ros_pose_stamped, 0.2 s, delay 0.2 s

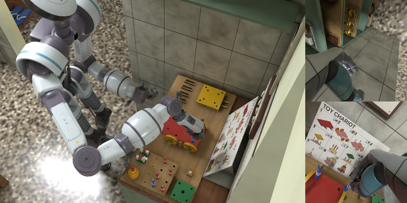R 742 -154 1051, 2 0 -100, 99 -14 2, 5, tips 21 45 153, 34 71 154, 9 71 154. L 332 276 711, -44 83 -34, -71 -9 70, 56, tips 22 -19 153, 30 -96 155, 6 -96 154. Base. Camera 834 -949 2585, -19 50 -84, 95 31 -3
right_pose: {position: {x: 0.7425, y: -0.1541, z: 1.0512}, orientation: {x: 0.756, y: 0.654, z: 0.008, w: 0.008}}
right_gripper: {position: 0.0055}
right_thumb: {thumb_x: 0.0215, thumb_y: 0.0450, thumb_z: 0.1526}
right_index: {index_x: 0.0337, index_y: 0.0707, index_z: 0.1543}
right_middle: {middle_x: 0.0090, middle_y: 0.0710, middle_z: 0.1540}
left_pose: {position: {x: 0.3319, y: 0.2758, z: 0.7107}, orientation: {x: -0.470, y: 0.671, z: 0.569, w: 0.071}}
left_gripper: {position: 0.0563}
left_thumb: {thumb_x: 0.0215, thumb_y: -0.0193, thumb_z: 0.1534}
left_index: {index_x: 0.0296, index_y: -0.0957, index_z: 0.1549}
left_middle: {middle_x: 0.0062, middle_y: -0.0963, middle_z: 0.1545}
base: {forward: 0.0000, left: 0.0000, turn_left: 0.000}

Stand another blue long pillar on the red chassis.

right_pose: {position: {x: 0.7481, y: -0.1381, z: 1.0352}, orientation: {x: 0.756, y: 0.654, z: 0.009, w: 0.012}}
right_gripper: {position: 0.0000}
right_thumb: {thumb_x: 0.0226, thumb_y: 0.0591, thumb_z: 0.1482}
right_index: {index_x: 0.0320, index_y: 0.0629, index_z: 0.1515}
right_middle: {middle_x: 0.0081, middle_y: 0.0648, middle_z: 0.1512}
left_pose: {position: {x: 0.3321, y: 0.2754, z: 0.7114}, orientation: {x: -0.470, y: 0.671, z: 0.569, w: 0.071}}
left_thumb: {thumb_x: 0.0216, thumb_y: -0.0195, thumb_z: 0.1534}
left_index: {index_x: 0.0296, index_y: -0.0958, index_z: 0.1548}
left_middle: {middle_x: 0.0062, middle_y: -0.0964, middle_z: 0.1545}
